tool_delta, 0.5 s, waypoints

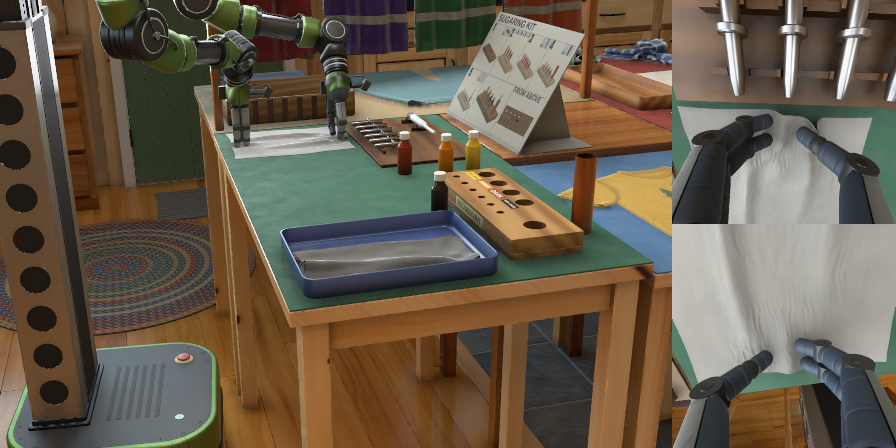R -249 572 2072, 0 100 -2, 18 -2 -98, 26, tips 0 -21 144, 12 19 145, -12 25 146. L -9 573 2107, 0 100 1, 18 1 -98, 24, tips 0 22 144, 12 -20 145, -12 -19 145. Base. Camera 1389, -1 36 93, 100 3 0

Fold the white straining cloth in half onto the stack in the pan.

R501502502498499500506t500496502i500508503m500499502 L501497503501500500486t500492500i500506500m500505500
